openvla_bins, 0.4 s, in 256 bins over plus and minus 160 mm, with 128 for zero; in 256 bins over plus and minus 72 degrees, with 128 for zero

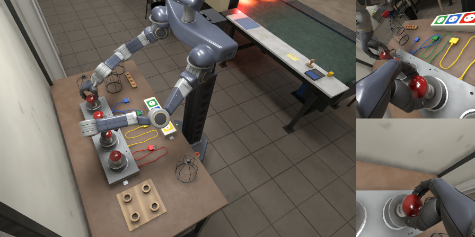R -520 -125 1306, -6 62 78, -99 -13 3, 51, tips 15 14 125, 24 80 126, 6 79 125, -10 42 56, -22 41 51. L -380 81 1156, -7 62 78, 5 78 -62, 50, tips 15 -14 124, 24 -79 125, 6 -78 126, -10 -43 56, -22 -42 51. Base. Camera 1117, 6 -62 -78

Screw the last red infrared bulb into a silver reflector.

127 128 129 128 128 128 154 127 110 130 129 139 129 128 138 130 128 128 127 128 128 128 128 128 128 128 128 128 152 128 145 130 129 117 129 128 117 130 128 128 128 128 128 128 128 128 128
